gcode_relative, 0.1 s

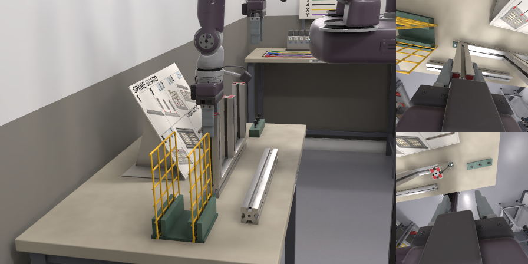R 334 -281 349, 0 0 -100, -1 -100 0, 60. L 383 204 178, 0 0 -100, 0 -100 0, 44. Base. Camera 99 1432 537, 24 -93 -28, -97 -24 -3

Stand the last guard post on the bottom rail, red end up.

T1 G91 G1 X-0.3 Y-0.1 Z0.1
T2 G91 G1 X-0.3 Y-0.3 Z-1.0 A0.0 B0.1 C0.0 S60.3
